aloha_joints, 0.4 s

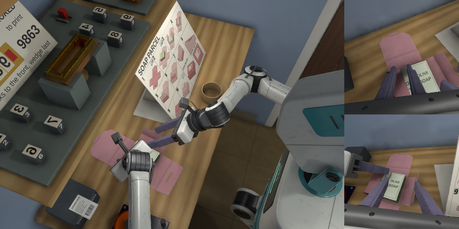R joints 71 27 -64 118 -139 85 77, 544 -12 90, 70 31 -65, 15 -95 -29, 71. L joints 104 34 -101 94 -97 58 50, 608 90 57, 48 -26 -84, -27 -95 14, 29. Torso joints 203. Base. Camera 262 387 980, 26 -48 -84, -89 -46 -1
[1.815, 0.601, -1.762, 1.634, -1.687, 1.018, 0.874, 0.23, 1.248, 0.478, -1.119, 2.053, -2.432, 1.477, 1.335, 0.56, 0.203, 0.000, 0.000, 0.000]

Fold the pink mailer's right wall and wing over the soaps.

[1.804, 0.597, -1.766, 1.624, -1.682, 1.013, 0.869, 0.23, 1.232, 0.482, -1.057, 2.034, -2.386, 1.536, 1.452, 0.56, 0.202, 0.000, 0.000, 0.000]
